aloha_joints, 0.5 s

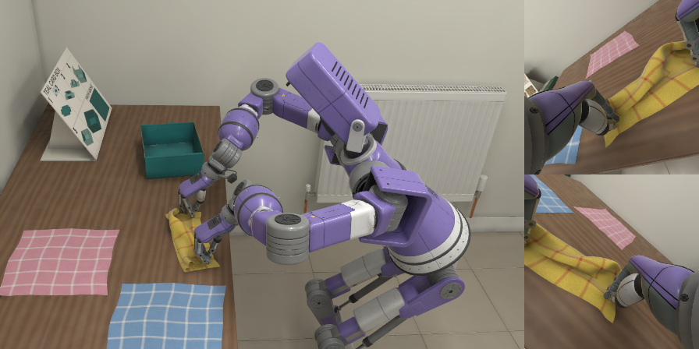R joints 136 43 -110 113 54 -58 72, 574 -103 23, 3 1 -100, 98 20 3, 0, tips 12 48 122, 21 46 124, 2 49 126, -12 47 122. L joints 136 35 -109 121 52 -81 104, 529 85 21, 2 1 -100, -98 -20 -2, 0, tips 14 -44 123, 22 -52 126, 3 -50 125, -13 -51 122. Torso joints 267. Base. Camera 551 1277 1051, -11 -84 -54, -99 10 6
[2.369, 0.618, -1.902, 2.106, 0.900, -1.419, 1.812, 0.00, 0.014, -0.044, 0.123, 0.022, -0.052, 0.126, 0.003, -0.050, 0.125, -0.013, -0.051, 0.122, 2.376, 0.757, -1.919, 1.965, 0.943, -1.004, 1.256, 0.00, 0.012, 0.048, 0.122, 0.021, 0.046, 0.124, 0.002, 0.049, 0.126, -0.012, 0.047, 0.122, 0.267, 0.000, 0.000, 0.000]

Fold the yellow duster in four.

[2.352, 0.616, -1.909, 2.101, 0.879, -1.414, 1.819, 0.00, 0.015, -0.046, 0.122, 0.022, -0.048, 0.125, 0.004, -0.047, 0.125, -0.013, -0.049, 0.122, 2.362, 0.755, -1.922, 1.962, 0.928, -0.999, 1.263, 0.00, 0.018, 0.073, 0.108, 0.018, 0.029, 0.116, 0.004, 0.039, 0.120, -0.012, 0.047, 0.122, 0.267, 0.000, 0.000, 0.000]
